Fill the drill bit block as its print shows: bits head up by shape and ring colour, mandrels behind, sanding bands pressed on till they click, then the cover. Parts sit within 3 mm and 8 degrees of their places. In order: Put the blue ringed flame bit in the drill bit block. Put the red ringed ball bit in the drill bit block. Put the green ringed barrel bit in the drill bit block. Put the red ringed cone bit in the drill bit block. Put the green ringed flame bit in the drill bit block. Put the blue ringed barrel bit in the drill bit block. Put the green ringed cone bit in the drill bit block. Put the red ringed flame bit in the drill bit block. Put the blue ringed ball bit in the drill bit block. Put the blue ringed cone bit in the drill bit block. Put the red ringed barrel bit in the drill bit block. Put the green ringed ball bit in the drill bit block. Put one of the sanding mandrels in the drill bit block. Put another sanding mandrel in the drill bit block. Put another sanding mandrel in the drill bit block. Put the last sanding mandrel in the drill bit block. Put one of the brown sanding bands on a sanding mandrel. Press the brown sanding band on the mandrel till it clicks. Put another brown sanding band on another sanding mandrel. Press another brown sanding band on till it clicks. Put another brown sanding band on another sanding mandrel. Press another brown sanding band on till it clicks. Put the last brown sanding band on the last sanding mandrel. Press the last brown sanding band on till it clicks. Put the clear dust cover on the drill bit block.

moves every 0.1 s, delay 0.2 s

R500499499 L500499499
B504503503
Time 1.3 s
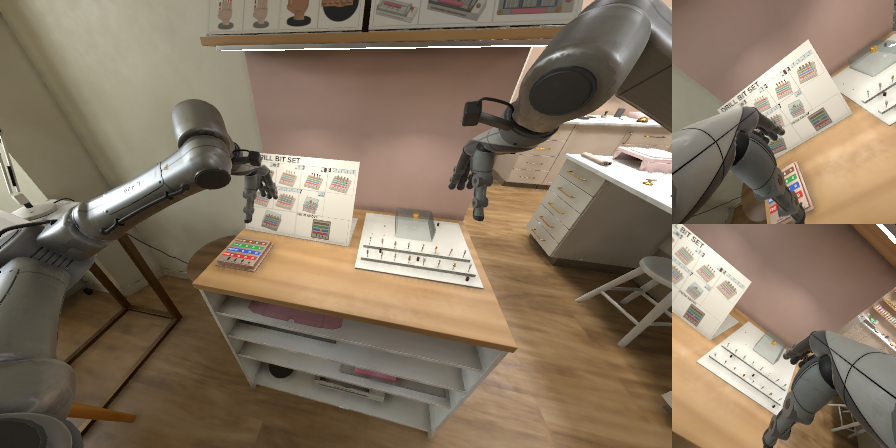C535 R564553347500600500518500598104t509490633i525612635m507613635r489613631e632535288 L453574376500600500482500402104t509510633i525388635m506387635r489387631e378566315 E511535

B513511511
R499500500 B525522521
B535531529
B541536534
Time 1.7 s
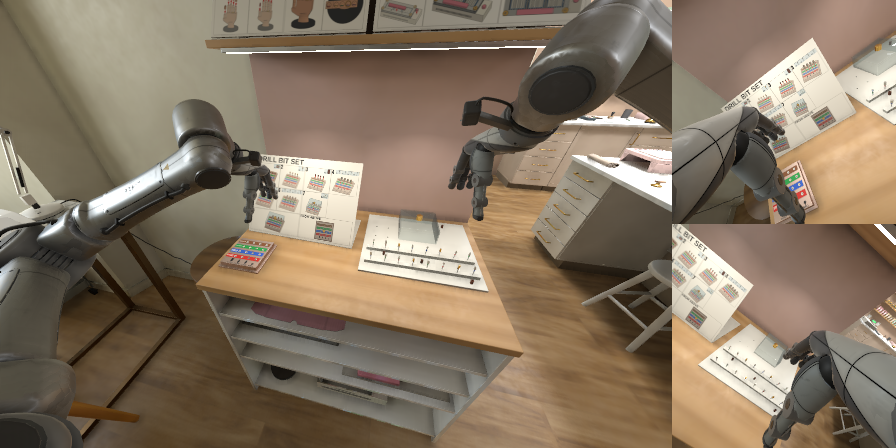C535 R564553348499600500518500598104t509490633i525612635m507613635r489613631e630536290 L453573376499600500482500402104t509510633i525388635m506387635r489387631e377567318 E511535

B541537535
B536533531
B527524523
B515513513
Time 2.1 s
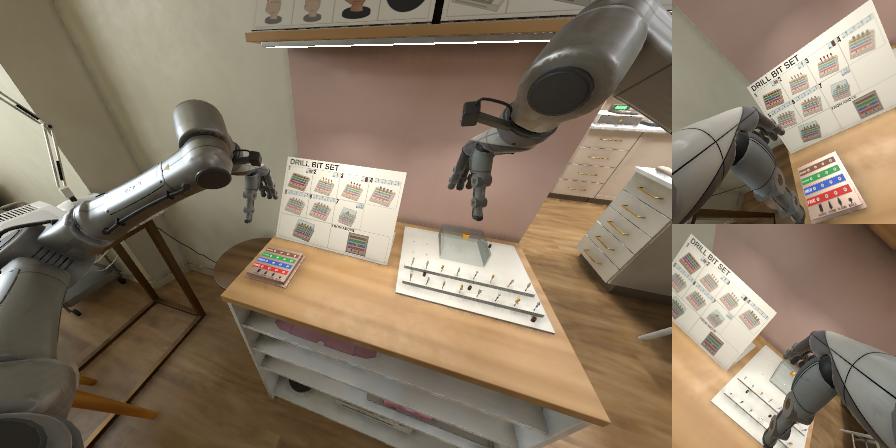C535 R564553347500600499518501598104t509490633i525612635m507613635r489613631e632535286 L453575375500600499482499402104t509510633i525388635m506387635r489387631e379566314 E511535

hold
hold
hold
hold
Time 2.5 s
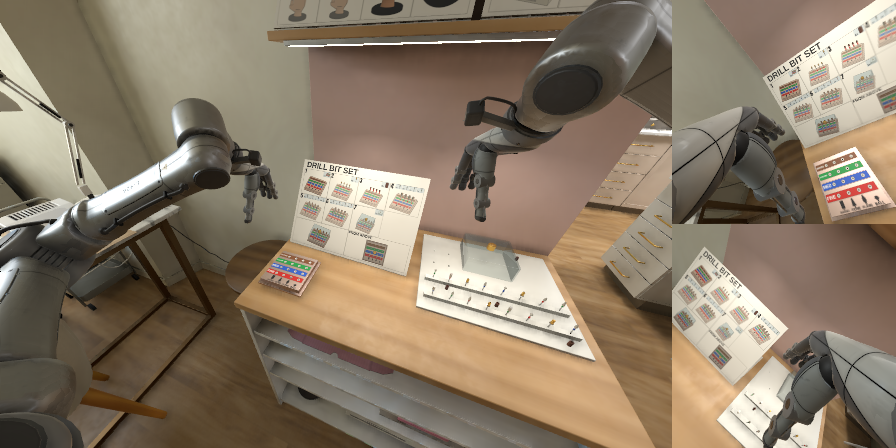C535 R564553347500600500519500598104t509490633i525612635m507613635r489613631e632535287 L454574375500600500482500402104t509510633i525388635m506387635r489387631e378566315 E511535

hold
hold
hold
hold
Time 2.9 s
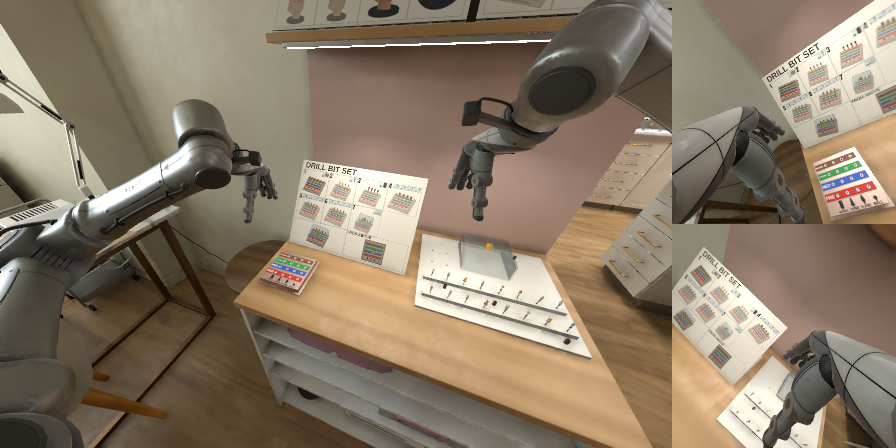C535 R564553347500600499518501598104t509490633i525612635m507613635r489613631e632535287 L453574376500600499482500402104t509510633i525388635m506387635r489387631e379566315 E511535

hold
hold
E497501
E479509
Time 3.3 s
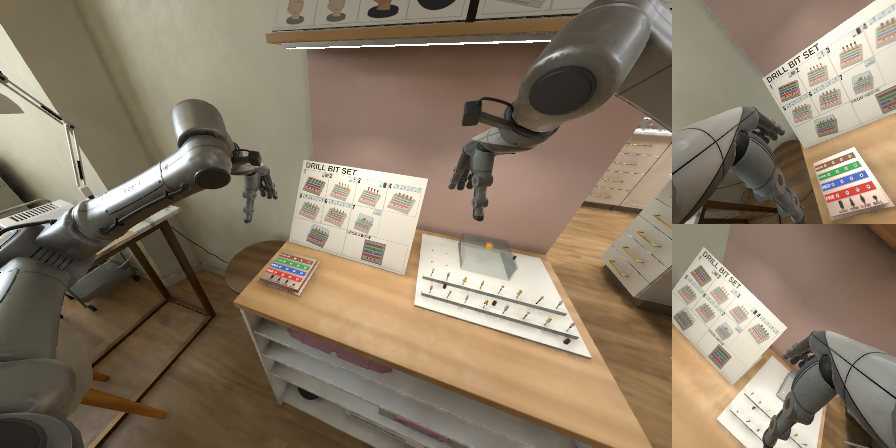C535 R564553347500600500518500598104t509490633i525612635m507613635r489613631e632535288 L453574376500600500482500402104t509510633i525388635m506387635r489387631e378566315 E511535

E450521
E422533
E410537
E421533
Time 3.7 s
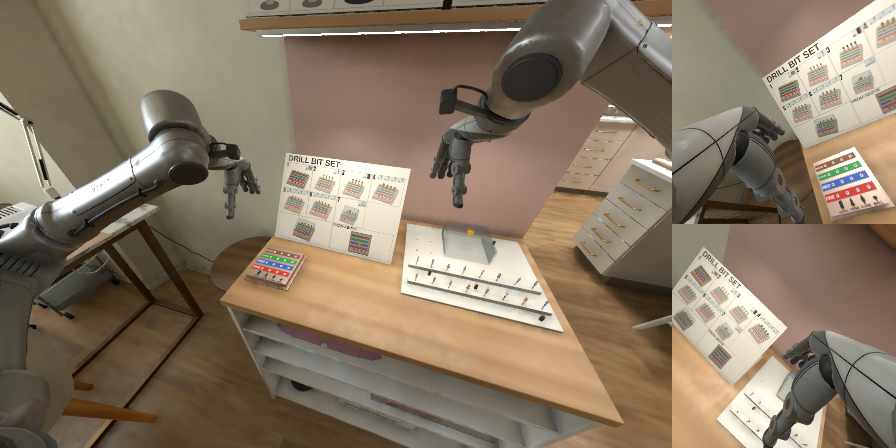C539 R545551356500600500503500600104t509490633i525612635m507613635r489613631e621534307 L431573367500600500497500400104t509510633i525388635m506387635r489387631e366565296 E502538

E449521
hold
hold
hold
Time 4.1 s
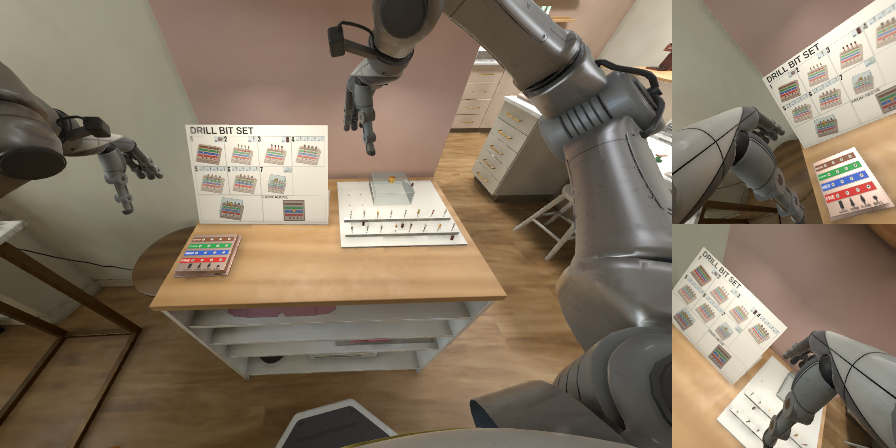C545 R509549364500600500477500597104t509490633i525612635m507613635r489613631e596532337 L397570345500600500523500403104t509510633i525388635m506387635r489387631e353563259 E487545

hold
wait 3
Ri498500500m499490500r500496501
Ri495500500m498463491r499475498
Ri493500500m499442467r499439478
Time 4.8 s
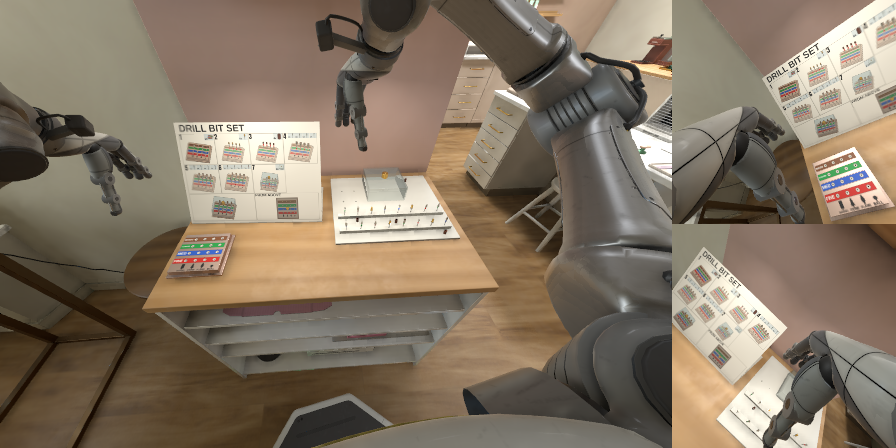C545 R508549364500600500476500597104t509490633i524612635m506610635r489612632e595532338 L396570344500600500524500403104t509510633i525388635m506387635r489387631e353563258 E486545

Ri494500499m501452451r501439450
Rm501476462r502465446
Rm501494484
hold
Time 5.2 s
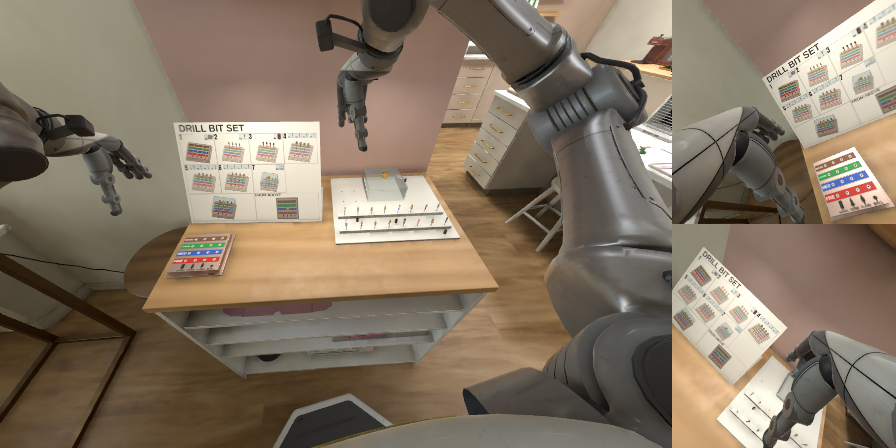C545 R508549364500600500476500597072t509490633i517608635m506548588r489543584e595532338 L396570344500600500524500403104t509510633i525388635m506387635r489387631e353563258 E486545

Rm500500495r500500496
hold
R502501498499500501500m500500496
R503504495496502503500e507500497
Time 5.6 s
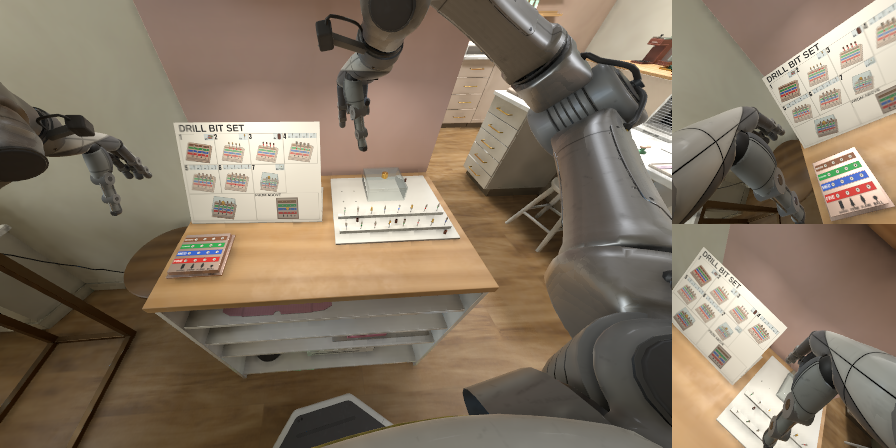C545 R508549364500600500476500597071t509490633i517608636m506547582r489543572e595532338 L396570344500600500524500403104t509510633i525388635m506387635r489387631e353563258 E486545

R505508491492504506500e513500494
R507511488487505510500e517501491
R509513484483508513500e525502487
R511512480478512516500e530501483
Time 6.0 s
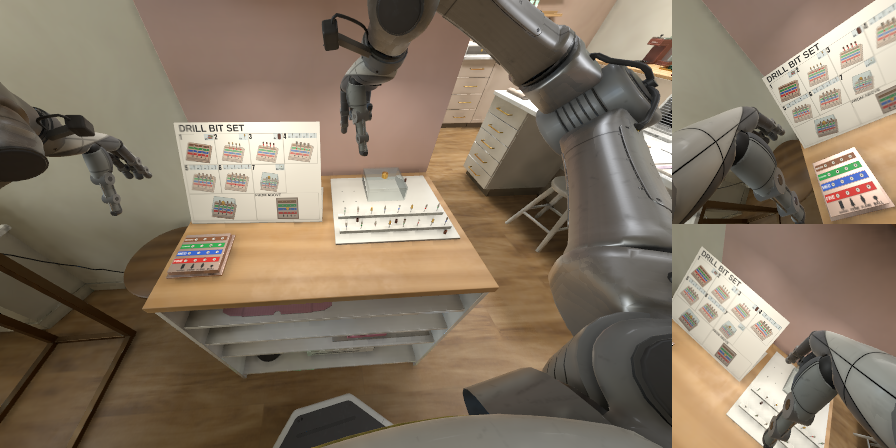C545 R509552361492599489480509598071t509490633i517608636m506547580r489543571e600532336 L396570344500600500524500403104t509510633i525388635m506387635r489387631e353563258 E486545

R511509477474516519500e535500478
R512505477469521523500e536501474
R512497479465526525500e539500469
R514489485461532527500e540498464
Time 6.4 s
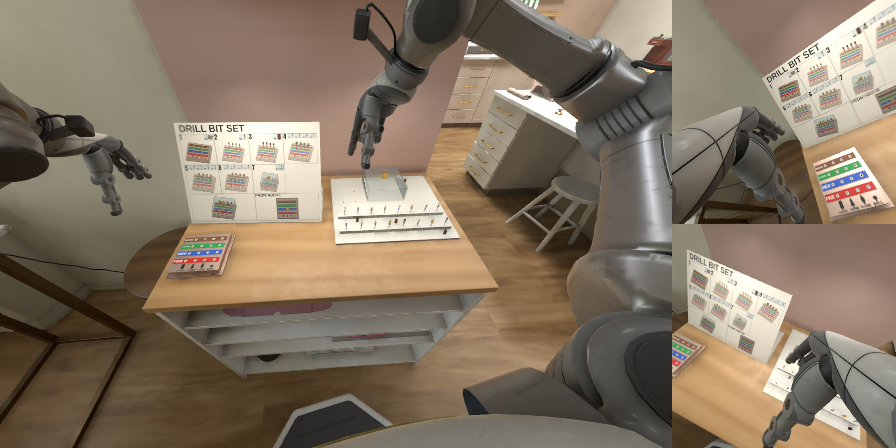C545 R512556351462584462495539592071t509490633i517608636m506547580r489543571e613531327 L396570344500600500524500403104t509510633i525388635m506387635r489387631e353563258 E486545

R516480495458538529500e539495459
R521473508455544530500e537493455
R529469522453548531500e534492452
R540468537453551532500e531491449
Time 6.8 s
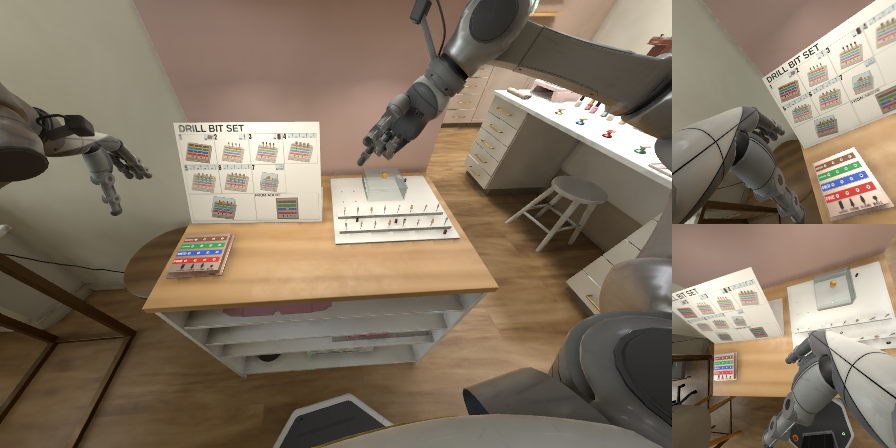C545 R516547349415534460509585553071t509490633i517607636m506547580r489543571e629529310 L396570344500600500524500403104t509510633i525388635m506387635r489387631e353563258 E486545

R553471548453553532500e527490448
R568476555454554532500e522489449
R582484555457554532500
R593493550460552531500
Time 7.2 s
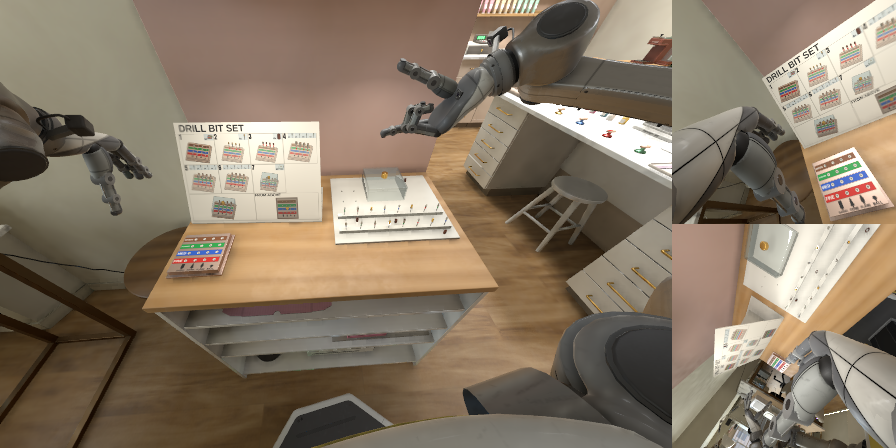C545 R536533370405485527481598490071t509490633i517607636m506547580r489543571e641524289 L396570344500600500524500403104t509510633i525388635m506387635r489387631e353563258 E486545

R598502541464549530500
R598507530469545528500e505488459
R593511518474541525500e504492463
R583511508479536522500e502492469
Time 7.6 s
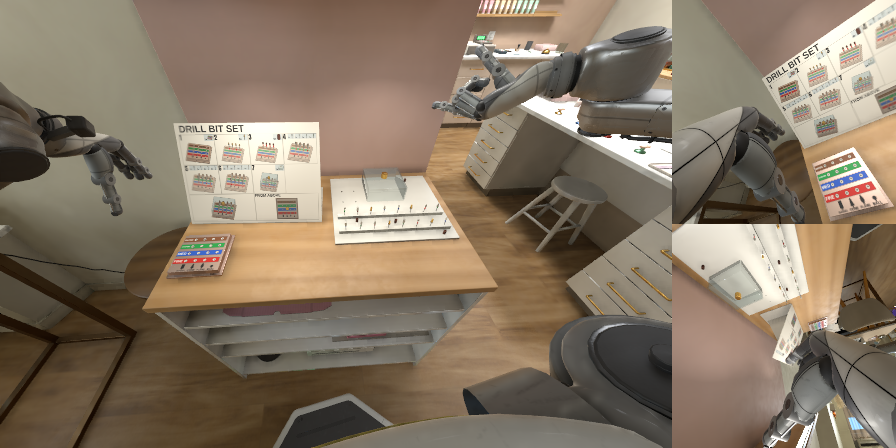C545 R576533391454485588431568475071t509490633i517607636m506547580r489543571e644519270 L396570344500600500524500403104t509510633i525388635m506387635r489387631e353563258 E486545

R568511501484529518500e500491475
R550509498489522513500
R531506497493514508500
R514502498497507504500
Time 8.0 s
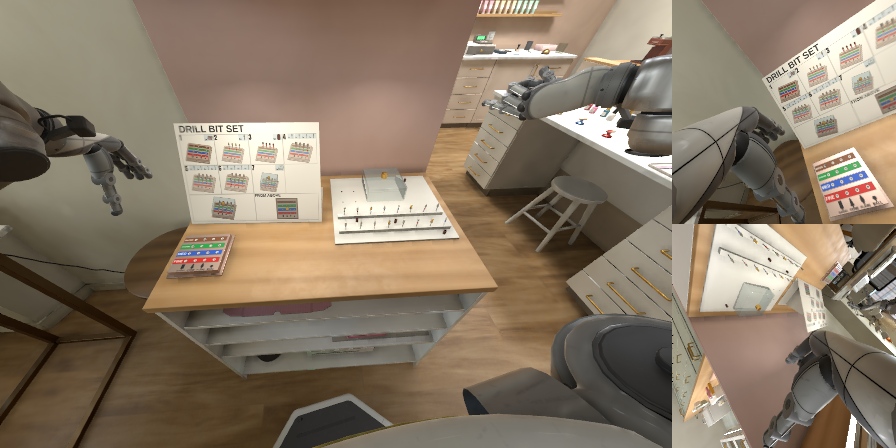C545 R607539393496502600410542495071t509490633i517607636m506547580r489543571e645515259 L396570344500600500524500403104t509510633i525388635m506387635r489387631e352563258 E486545

hold
hold
hold
R500498498
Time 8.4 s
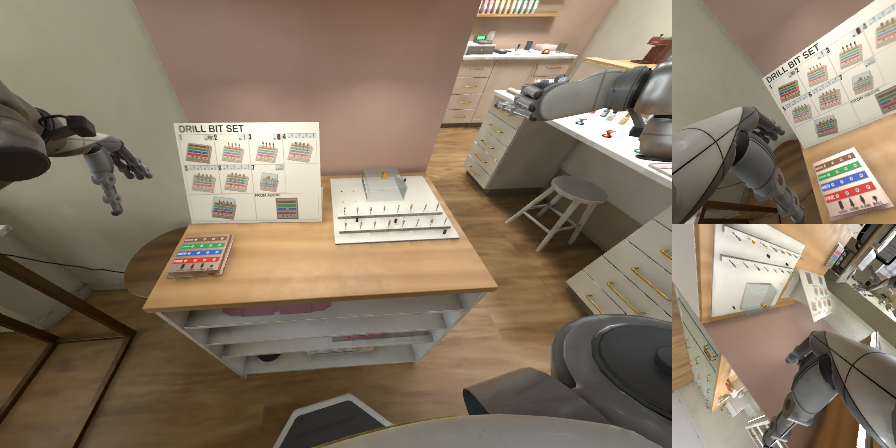C545 R611540393502505600408539500071t509490633i517607636m506547580r489543571e645515258 L396570344500600500524500403104t509510633i525388635m506387635r489387631e353563258 E486545

hold
R499499499
R498500501499501503500
R497501504498503506500
R496503507496504510500
R494506510494505514500e499501513
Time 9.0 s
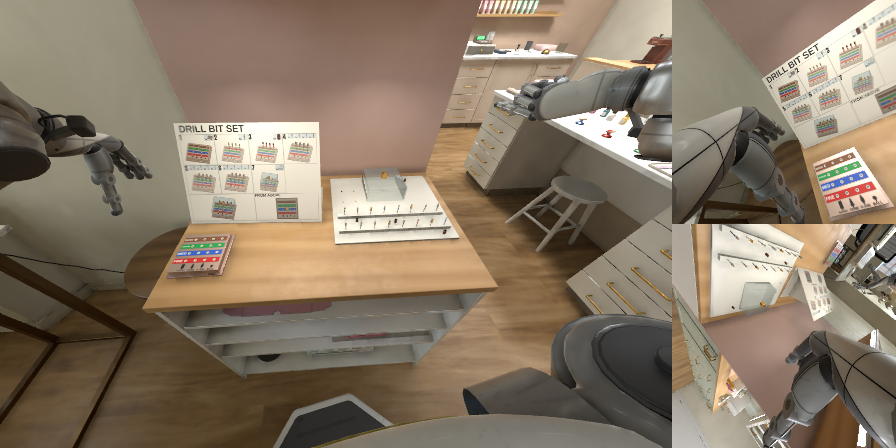C545 R611540394503506600406535501071t509490633i517607636m506547580r489543571e645516258 L396570344500600500524500403104t509510633i525388635m506387635r489387631e353563258 E486545

R493511512491506518500e499501516
R491517513488508521500e499504519
R491522514486510523500e500507520
R492530514484511524500e500509522
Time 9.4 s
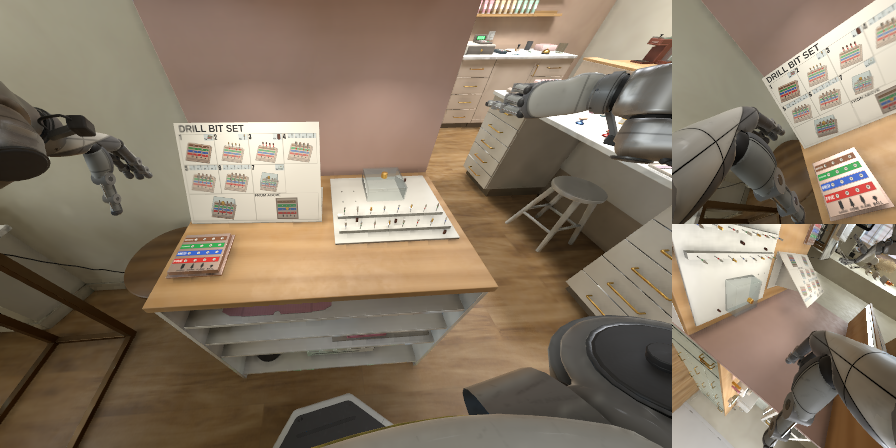C545 R609546399508520598401512506071t509490633i517607636m506547580r489543571e645516264 L396570344500600500524500403104t509510633i525388635m506387635r489387631e353563258 E486545

R496535515481514522500e499510525
R503540515478517516500
R510543513475517508500
R510544506473514503500
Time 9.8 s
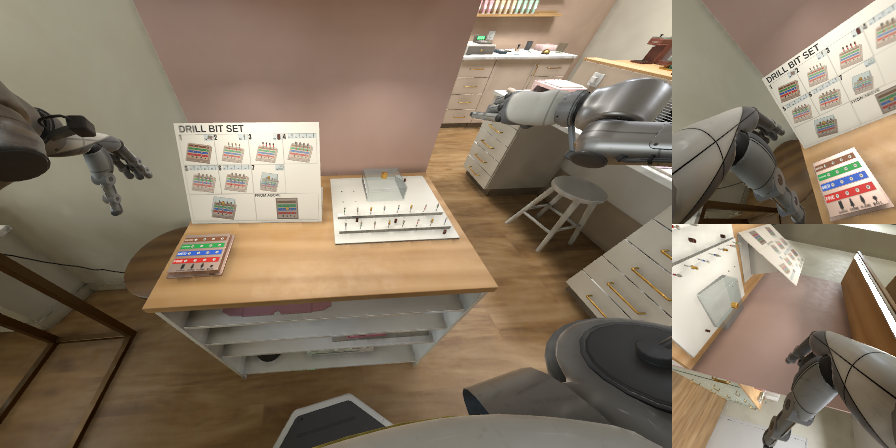C545 R608562405516549586404486526071t509490633i517607636m506547580r489543571e644520273 L396570344500600500524500403104t509510633i525388635m506387635r489387631e353563258 E486545

R499545493469508500500
R490541482467502500500
R476535472467495502500
R465527464468488504500
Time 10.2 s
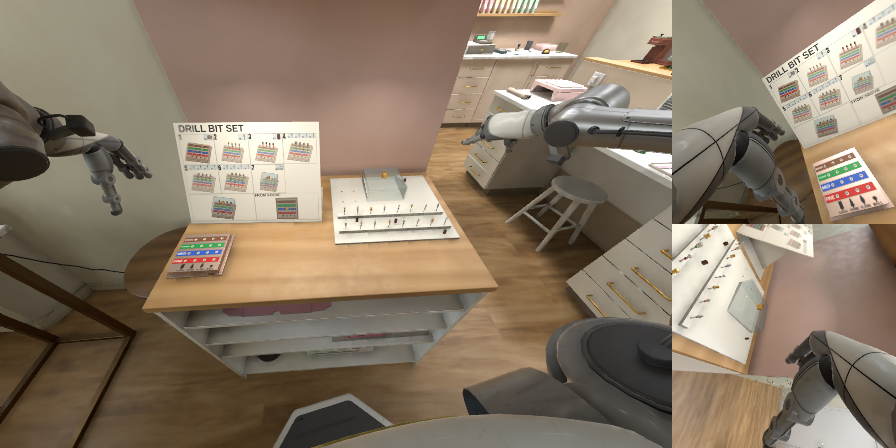C545 R609582403524580556409498542071t509490633i517607636m506547580r489543571e643525283 L396570344500600500524500403104t509510633i525388635m506387635r489387631e353563258 E486545

R459516460471483506500
R458507459474481508500
R461499461478480509500
R467494465482480509500
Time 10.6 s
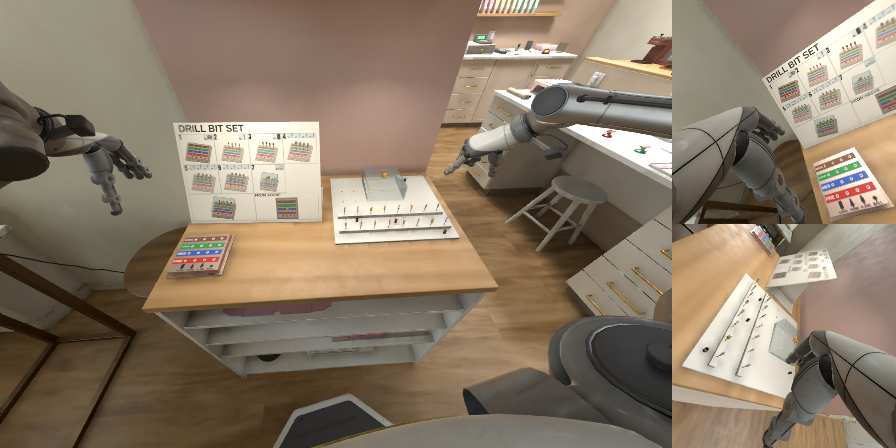C545 R593591386509597522402504521071t509490633i517607636m506547580r489543571e641528291 L396570344500600500524500403104t509510633i525388635m506387635r489387631e353563258 E486545

R474491471486483508500
R480491478490487507500
R488493486493491504500
R495496493
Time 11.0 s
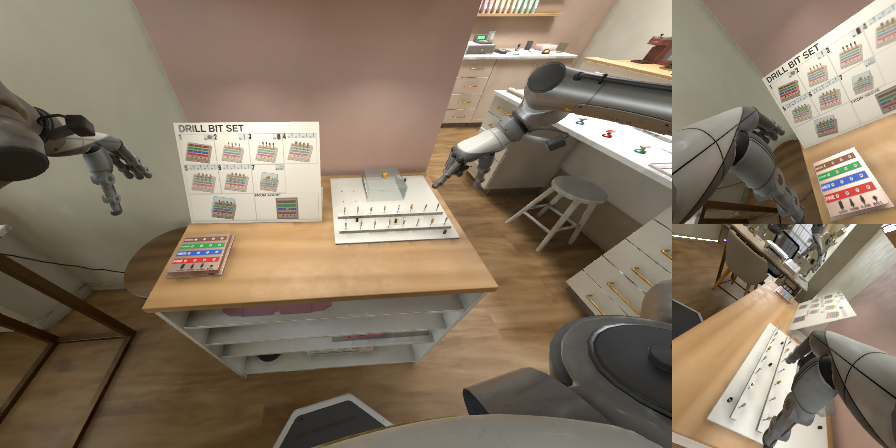C545 R581589373495600503400495496071t509490633i516607636m506547580r489543571e639530296 L396570344500600500524500403104t509510633i525388635m506387635r489387631e353563258 E486545

R498498497499499501500
R500499499
hold
hold
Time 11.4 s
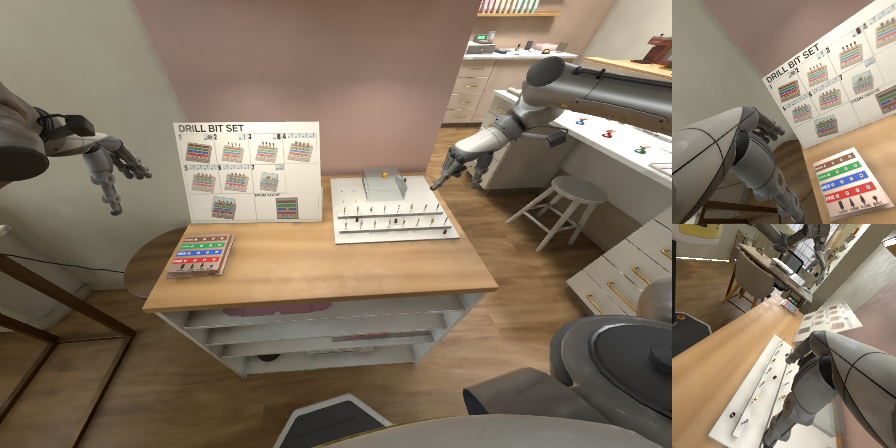C545 R579588372493600500401493493071t509490633i516607636m506547580r489543571e638531297 L396570344500600500524500403104t509510633i525388635m506387635r489387631e353563258 E486545

hold
hold
R500498498
hold
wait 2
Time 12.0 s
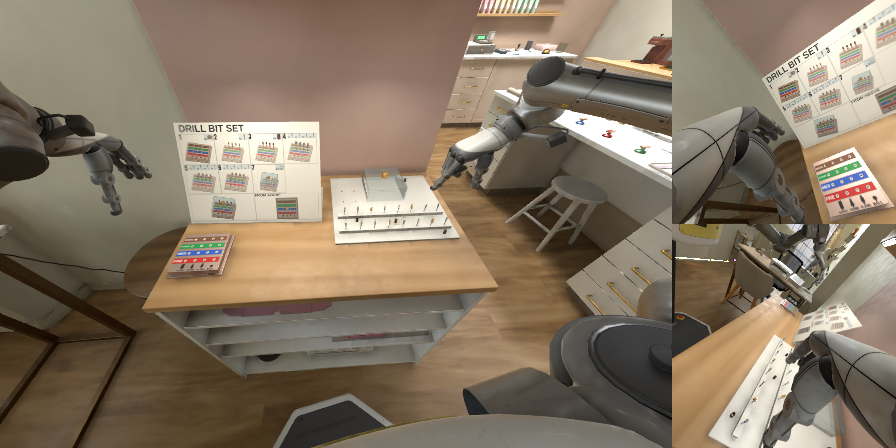C545 R579588372493600500401493493071t509490633i516607636m506547580r489543571e638530297 L396570344500600500524500403104t509510633i525388635m506387635r489387631e353563258 E486545

R499506499t501504501i500501500 L491502491503503500500t500498501i500502501m500502500r500502500
R499513499t501507501i500498500 L481506482507506499500t501495501i500505501m500506500r500506500
R499520497t502510501i500494500 L471511475511510499500t501492500i500508500m500509500r500509500
R499522497t502510500i500491500 L466514473514513499500t502491500i500508499m500510500r500510500
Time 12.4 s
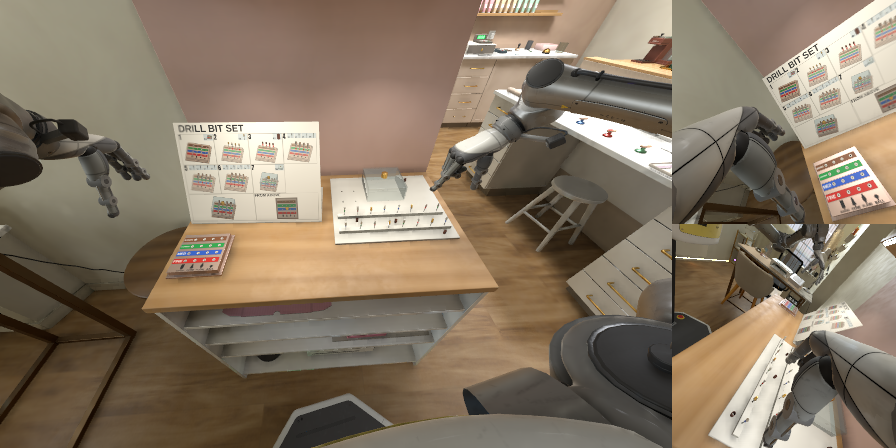C545 R579591371493600499401493493067t509494634i517607636m506547580r489543571e638531297 L392571341501600504520504402100t509507634i525392636m506390635r489390631e350564250 E486545

R499522498t502509500i500491500 L465517476515514499500t502490500m500510500r500510500
R500517500t502509500i500490500 L467519480515514499500t502490500i500506499m500510500r500510500e502527437
R500510500t502509500i500490500 L468521486514513499500t502490500i500507500m500510500r500510500
Rt502510500i500491500 L468524490514513499500t502490500i500510500m500511500r500510500
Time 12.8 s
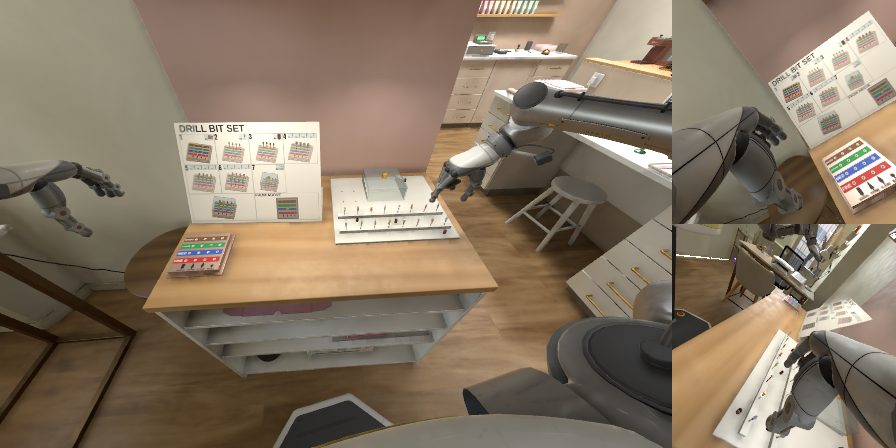C545 R579599372493600499401493493048t511507634i517594636m506547580r489543571e639534298 L379578333505597524501524403076t511495634i525401635m506403635r489403631e347572221 E486545

Rt502509500i500491500 L470528494514514499500t502489500i500510500m500511500r500510500
Rt502509500i500490499 L473531500515514499500t502490500i500510500m500511500r500511500
Rt501508500i499490499 L478535509515513499500t502491500i500510500m500510500r500511500
Rt501507500i499490500 L484539517514512500500t501491500i500511500m500510500r500511500
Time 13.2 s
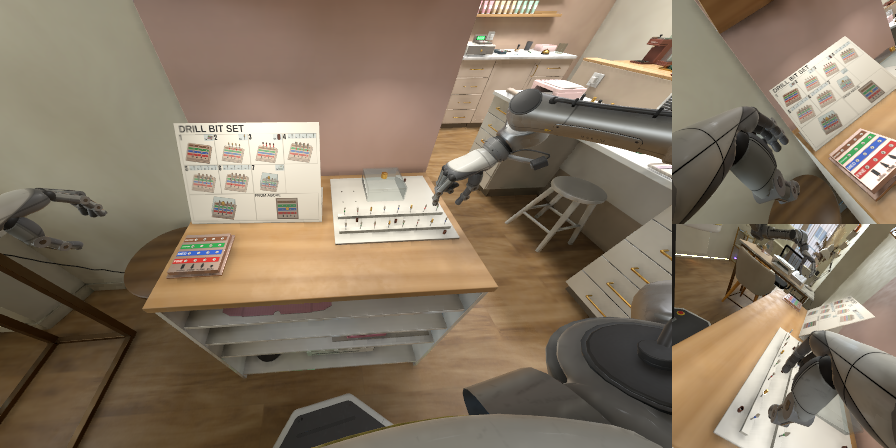C545 R579601372493600500401493493030t513518634i517582636m506547580r489543571e639534299 L367589331513590542483544412049t513481634i525414635m506418635r489417631e352585206 E486545

Rt501508500i500489500 L492540526511510500500t501491500i500511500m500510500r500510500
Rt501509500i500495500 L499538531507506500500t501491500i500511500m500505500r500505500
Rt501509500i500495500 L503530527t501492500i500507500m500505500r500505500
Rt500503499i501494499 L504520519501501501500t500498500i500505500m500504500r500504500
